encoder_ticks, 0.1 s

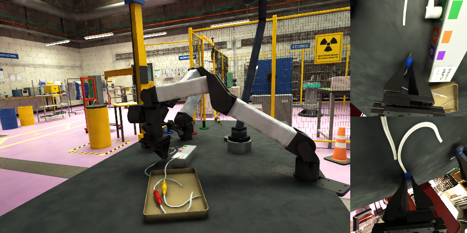R joints 1 -38 162 13 80 23, 283 -251 870, 66 18 -73, 17 91 37, 13. L joints 53 59 39 83 90 75, 315 -111 872, -1 2 -100, -38 92 2, 13. Camera 717 576 1159, -55 -82 -16, -82 57 -6
2060,1616,3897,2198,2963,2307,13,2652,2722,2487,2997,3071,2906,13

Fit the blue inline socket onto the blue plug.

2158,1563,3854,2222,3022,2305,8,2622,2653,2537,2998,3016,2926,8
